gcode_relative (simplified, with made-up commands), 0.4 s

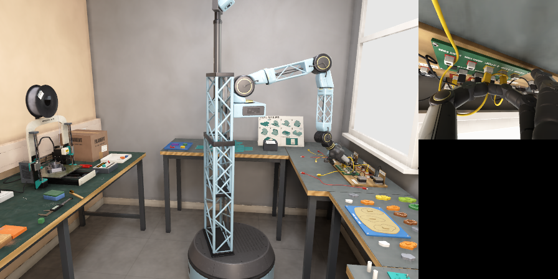R 759 -120 60, 71 7 -70, -10 100 0, 0, tips 0 -12 157, 30 97 175, 0 8 160, -30 101 174. Base. Camera -506 -1774 635, 19 96 -21, 98 -19 0

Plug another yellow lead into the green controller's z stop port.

G91 G1 X0.1 Y-0.5 Z-6.9
M100 (index) 0.0 -1.1 0.7
M100 (ring) 0.0 -6.5 2.5
